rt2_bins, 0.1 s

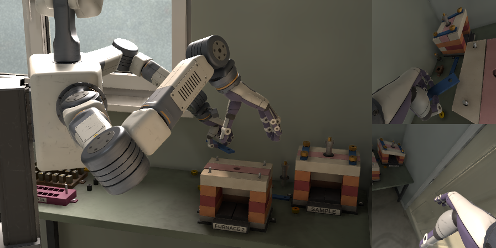R 420 -381 491, 0 0 -100, 100 0 0, 96, tips 15 -12 123, 21 106 124, 4 106 125, -13 107 122, -28 104 102. L 599 316 202, 0 1 -100, -96 -28 0, 12, tips 17 -28 107, 18 -64 108, 6 -45 62, -10 -42 56, -22 -41 51. Base. Camera -41 -1502 896, 26 92 -30, 96 -27 0

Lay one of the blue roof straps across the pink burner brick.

0 128 128 128 128 128 128 0 128 128 128 128 128 128 128 128 128 128 128 128 128 128 128 124 120 136 128 128 113 255 128 128 128 128 128 128 128 128 128 128 128 128 128 128 128 128 128 128
